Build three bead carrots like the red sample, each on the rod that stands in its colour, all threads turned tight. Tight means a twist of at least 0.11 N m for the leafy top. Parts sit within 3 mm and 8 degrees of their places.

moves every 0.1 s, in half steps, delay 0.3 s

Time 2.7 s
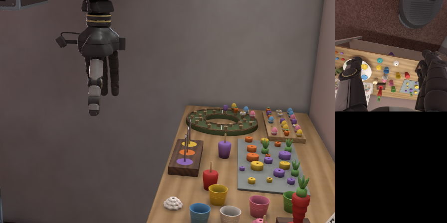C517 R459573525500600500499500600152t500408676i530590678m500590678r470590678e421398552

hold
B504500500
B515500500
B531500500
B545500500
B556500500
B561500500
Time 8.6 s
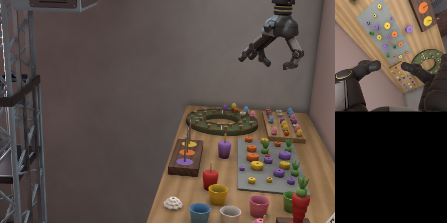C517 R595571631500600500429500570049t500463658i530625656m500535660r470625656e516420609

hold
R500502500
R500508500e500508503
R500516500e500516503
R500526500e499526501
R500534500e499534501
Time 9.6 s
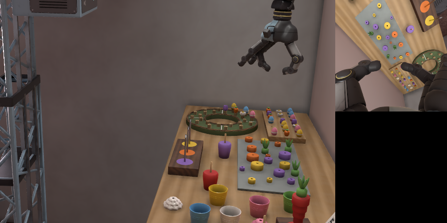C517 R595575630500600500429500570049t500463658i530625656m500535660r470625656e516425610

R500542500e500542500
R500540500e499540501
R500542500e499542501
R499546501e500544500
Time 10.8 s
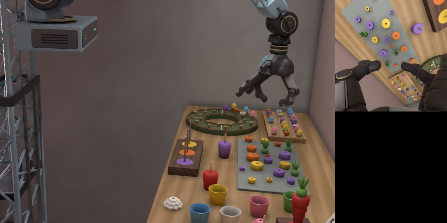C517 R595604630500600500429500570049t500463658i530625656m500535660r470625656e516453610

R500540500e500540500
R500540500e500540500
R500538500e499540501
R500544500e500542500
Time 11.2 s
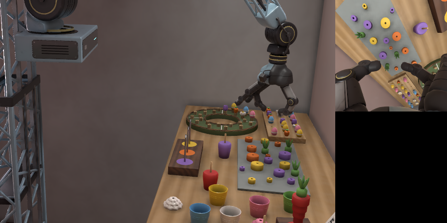C517 R595612630500600500429500570049t500463658i530625656m500535660r470625656e516461610

R499538501e499540499
R500542500e500542500
R500540500e497540500
R500546500e500544500
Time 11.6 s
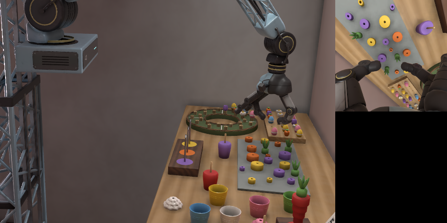C517 R595620630500600500429500570049t500463658i530625656m500535660r470625656e516469610

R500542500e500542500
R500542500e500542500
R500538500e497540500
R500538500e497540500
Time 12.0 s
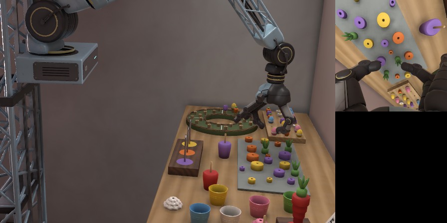C517 R595629631500600500429500570049t500463658i530625656m500535660r470625656e516478610

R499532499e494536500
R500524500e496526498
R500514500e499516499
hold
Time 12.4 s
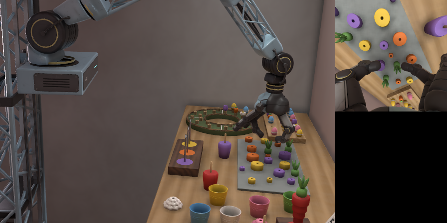C517 R595637630500600500429500570049t500463658i530625656m500535660r470625656e516486610

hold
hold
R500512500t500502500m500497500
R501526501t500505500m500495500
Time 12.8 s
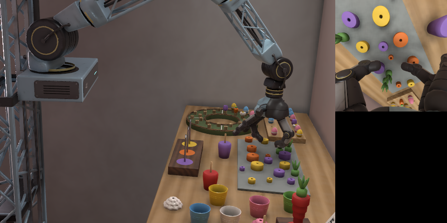C517 R595640630500600500429500570049t500463658i530625656m500535660r470625656e515490609

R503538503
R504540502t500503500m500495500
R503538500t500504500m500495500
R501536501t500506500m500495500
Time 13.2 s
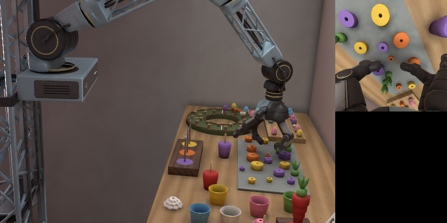C517 R596644631500600500429500570043t500465658i530625656m500532660r470625656e516492610

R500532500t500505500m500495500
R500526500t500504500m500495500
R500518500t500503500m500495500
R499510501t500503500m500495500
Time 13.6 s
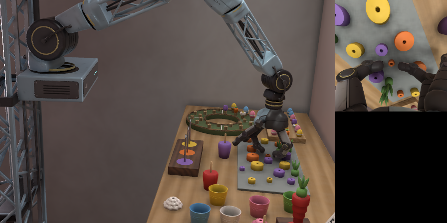C517 R596651631499600500429500570032t500470658i530625656m500526660r470625656e519497610

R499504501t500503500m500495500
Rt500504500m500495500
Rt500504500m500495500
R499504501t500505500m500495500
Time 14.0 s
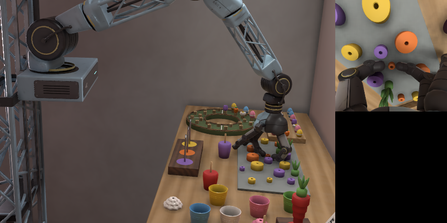C517 R596654631500600500429500570024t500473658i530625656m500521660r470625656e520500610

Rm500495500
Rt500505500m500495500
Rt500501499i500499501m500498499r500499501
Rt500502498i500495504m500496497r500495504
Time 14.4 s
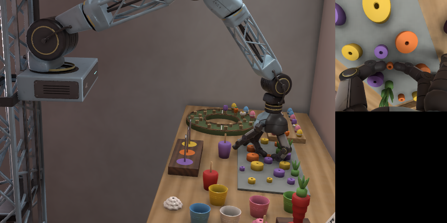C517 R596654631500600500429500570016t500476658i530625656m500516660r470625656e520500610

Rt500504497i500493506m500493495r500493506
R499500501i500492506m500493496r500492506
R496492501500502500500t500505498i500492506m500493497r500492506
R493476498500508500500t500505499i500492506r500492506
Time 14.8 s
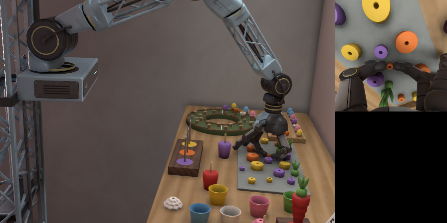C517 R596654631500600500429500570014t500477657i530622659m500514659r470622659e520500610

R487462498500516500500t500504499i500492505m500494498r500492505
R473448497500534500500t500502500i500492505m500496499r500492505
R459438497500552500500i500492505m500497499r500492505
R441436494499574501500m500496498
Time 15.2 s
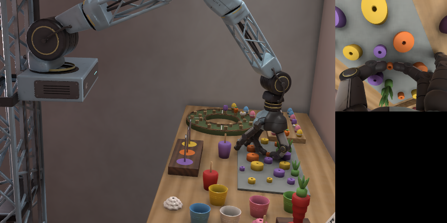C517 R595651631500600500431500573013t500478657i530613666m500514659r470614665e520498610

R428440493499588501500t500503499i500494503m500495498r500495503
R417450492500598503500t500504498i500493504m500494497r500494504
R410456490501602501500i500493504m500493497r500493504
R407462490500604503500t500505498i500494503r500493504e445432553
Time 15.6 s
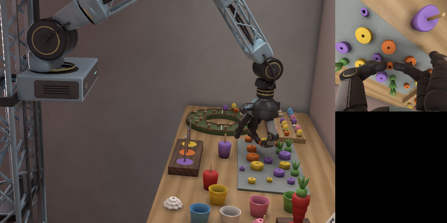C517 R586640630500600500467500594014t500477658i530605671m500514660r470605671e513485614

R407466490499602501500i500496502r500494503e444438557
R406470491499602501500t500506498i500497501m500492497e445444553
R404472490500602503500i500498501m500492496e444448546
R404472490500604503500e444452546
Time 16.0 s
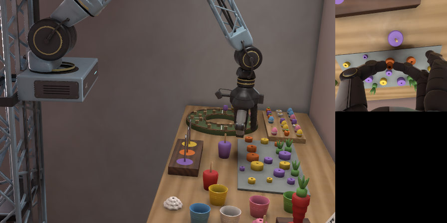C517 R568631628501600500538499593013t500478658i530597675m500514660r470598675e501469623

R404474490500604503500e444456543
R404476490500602503500e444460540
R406478489500600503500e446464539
R411482492499594501500
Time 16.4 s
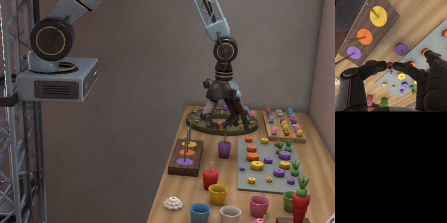C517 R548625627501600500590499543012t500478658i530595676m500514660r470595676e490458633

R421484494499584501500
R437490493500564503500
R456496494500544503500
R475500496499526501500
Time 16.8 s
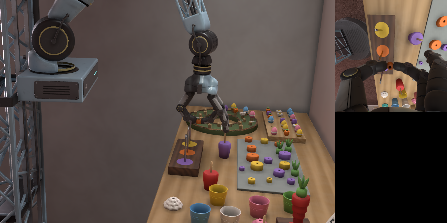C517 R530621625501600500597499476012t500478658i530595676m500514660r470595676e478450640

R487500501500512500500
hold
Rt500503498m500494497
Rt500502499i500504498m500496498r500503498
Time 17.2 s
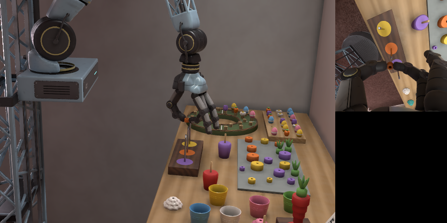C517 R521620624500600500586500449012t500478658i530595676m500514660r470595676e473447643

Ri500507497r500507497
Ri500509496r500509496
Ri500508496m500495498r500508496
hold
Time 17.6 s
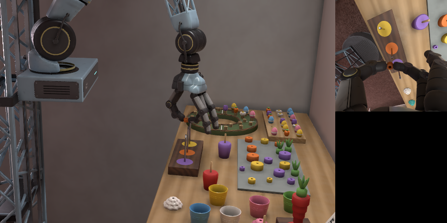C517 R521620624500600500586500448013t500478658i530596675m500514660r470596675e473447643

hold
R503504500i500502499r500502499
R507508502
R510514505
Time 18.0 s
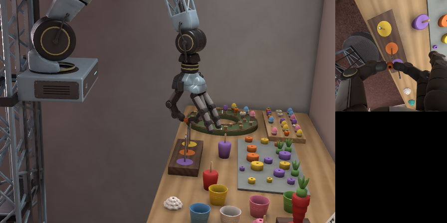C517 R521620624500600500586500448013t500478658i530605671m500514660r470605671e473447643

R511522506
R507532505
R503544503r500501499
R500560500500500500500
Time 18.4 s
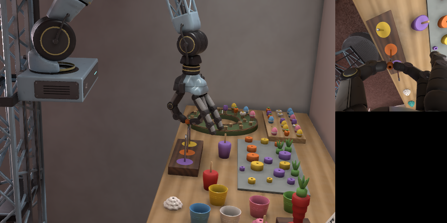C517 R523622625500600500586500448013t500478658i530607670m500514660r470607670e475448643

R500576500r500500499
R500584500r500499500
R500582500t500503499i500498501m500494497r500498501
R499562499t500504499i500496502m500493497r500496503
